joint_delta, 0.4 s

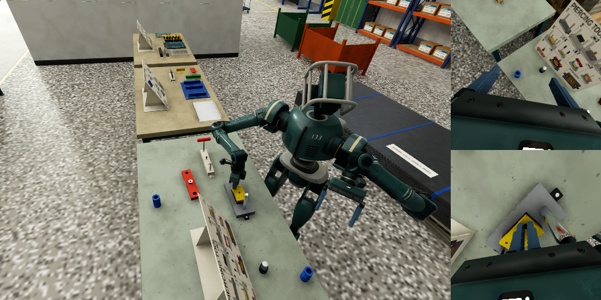R joints 63 42 -68 114 -107 101 130, 406 -162 75, 1 0 -100, -89 -45 -1, 8. L joints 92 67 -55 127 -107 102 61, 443 303 343, 66 12 -75, 18 -98 0, 104. Torso joints 418. Base. Camera 1081 326 1024, -58 -49 -65, -69 73 6

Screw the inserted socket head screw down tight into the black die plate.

R493498509498499504713515 L499500500501499499500500 B500500500
